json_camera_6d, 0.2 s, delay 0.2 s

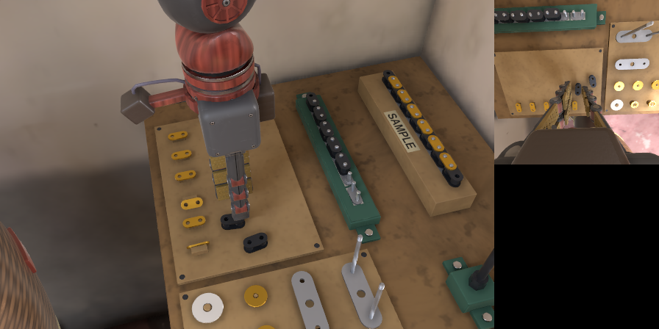R -13 37 574, 7 64 76, 23 73 -64, 23. Base. Camera 1281, -6 -64 -76
{"arm": {"position": [-0.013, 0.037, 0.574], "rotation": [0.972, -0.215, 0.099, 0.228, 0.734, -0.640], "gripper": 0.023}, "base": [0.000, 0.000, 0.000]}

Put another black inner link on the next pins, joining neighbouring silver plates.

{"arm": {"position": [-0.022, 0.049, 0.581], "rotation": [0.993, -0.118, 0.027, 0.107, 0.754, -0.648], "gripper": 0.023}, "base": [0.000, 0.000, 0.000]}
